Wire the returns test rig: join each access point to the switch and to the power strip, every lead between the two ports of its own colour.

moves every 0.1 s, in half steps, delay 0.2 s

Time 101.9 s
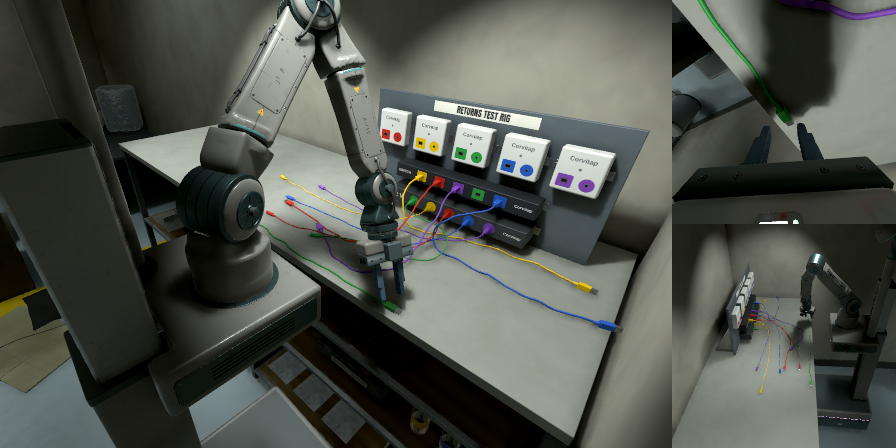C531 R534632391518591462591500542037e489501434

hold
R500516500
R501532502
R500538503
R501530504
R498522501
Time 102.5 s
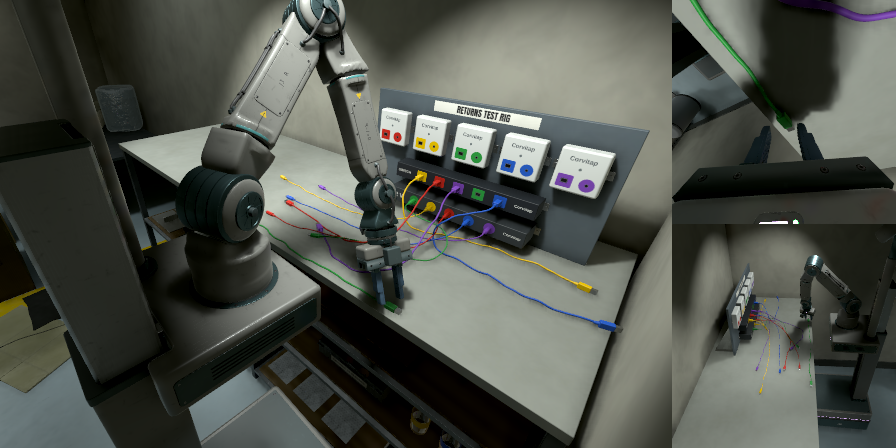C531 R534636391518591462591500542037e491503436

R500516500
R500510500
hold
hold
R500504500500500500463
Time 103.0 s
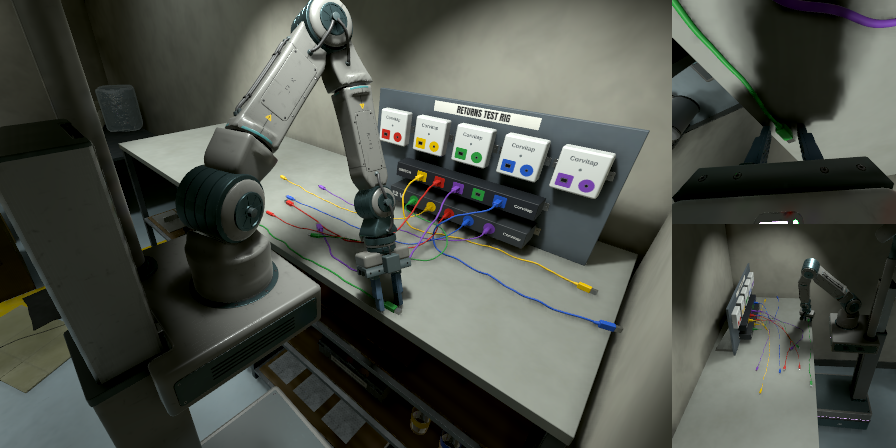C531 R534640392518591462591500542037e495508438

hold
hold
hold
R504492502500498500500
R507470505500496500500
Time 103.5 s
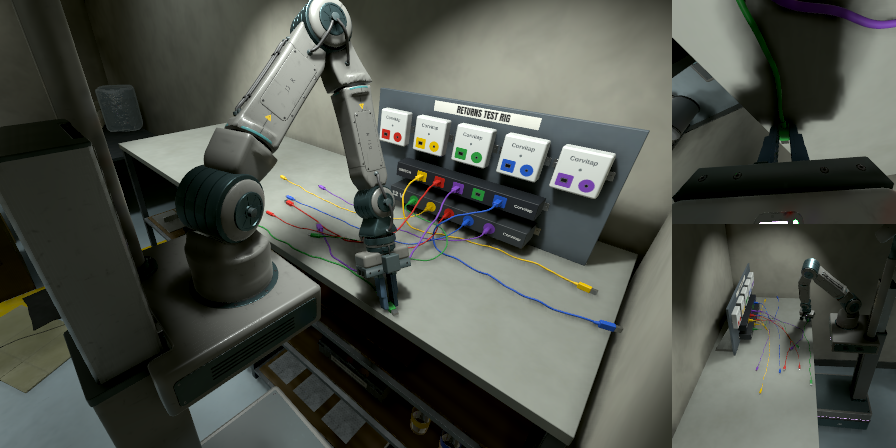C531 R534640392518591462591500542014e494508439

R518444521500482500500
R536426543500464500500
R553422563500448500500
R559426570500444500500e457448452
R559434570500442500500e473454449
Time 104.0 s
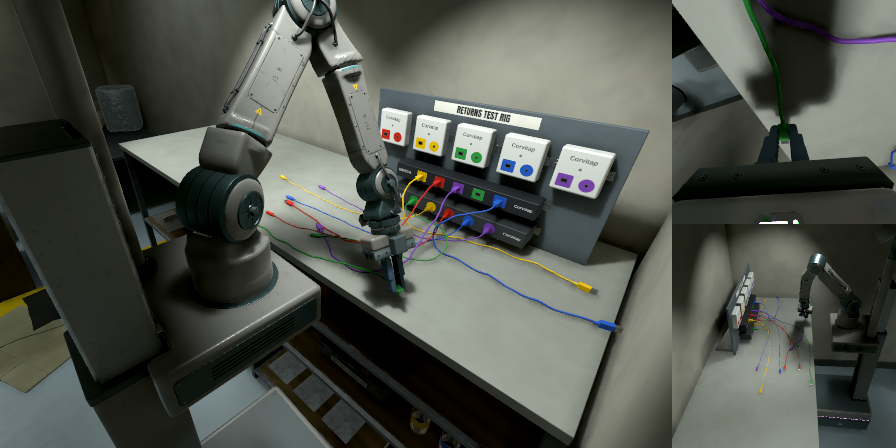C531 R539629398524591465582500557014e487500434

R561440569500442500500e486462446
R560446567500442500500e497468447
R559450570500444500500e507474447
R558454569500444500500
R559462570500444500500
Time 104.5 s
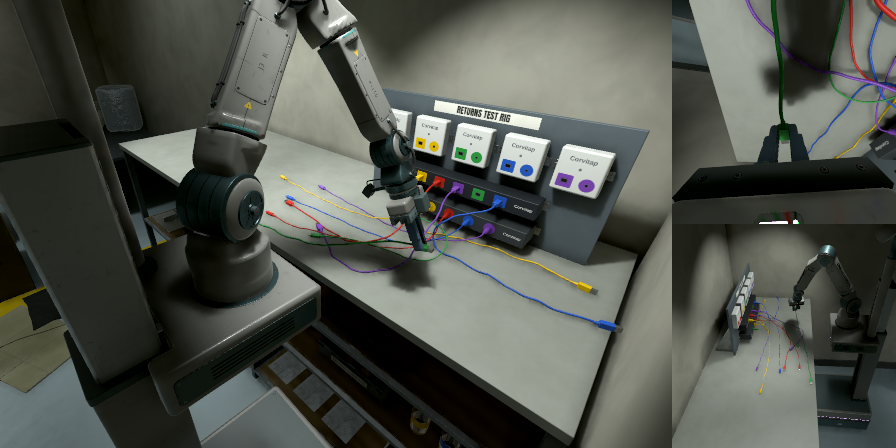C531 R554613415538591481545500589014e481489422

R561468569500442500500
R559474570501442502500
R558478569503442500500
R557484567503442500500
R558492569500442500500
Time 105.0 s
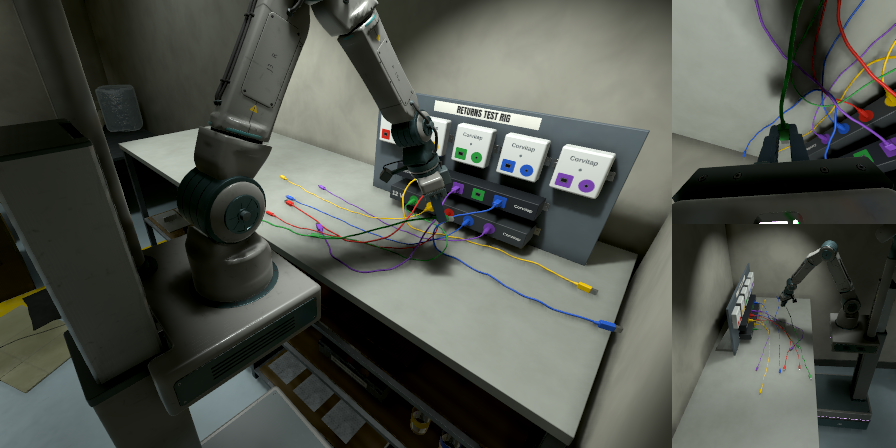C531 R568604433542591501497501600014e488487410

R559498570500442500500
R559504570501442502500
R560506567501444502500
R560512567503448500500
R559522570502454499500
